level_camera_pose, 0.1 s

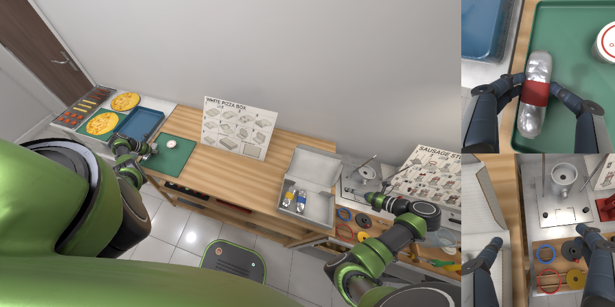R 621 774 277, 20 83 52, 93 0 -36, 117, tips 0 -67 145, 12 67 147, -12 66 147. L -491 871 595, -7 87 50, 95 21 -23, 37, tips 0 25 144, 12 -27 146, -12 -31 146. Base. Camera 1736, 0 84 55, 100 0 0
R655693319520583552593500464117t500500500i500500500m500500500 L377718399493587550595521477037t500500500i500500500m500500500 B500500500

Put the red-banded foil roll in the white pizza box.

L378718398494587549595520477022t500493499i500510498m500511499
